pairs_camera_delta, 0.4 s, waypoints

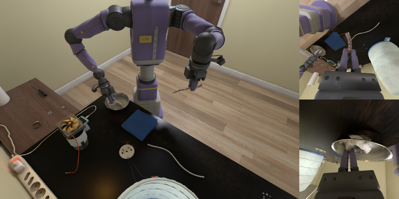R -229 11 964, 34 87 35, 28 -45 85, 5. L 166 -51 617, -3 70 72, 24 70 -67, 8. Camera 758, 3 -70 -72

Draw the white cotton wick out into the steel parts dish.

R: position x=+5 y=-4 z=+9 rotation rx=+0.9 ry=-6.7 rz=-7.2 grip=-5 | L: position x=+0 y=+0 z=+0 grip=-8
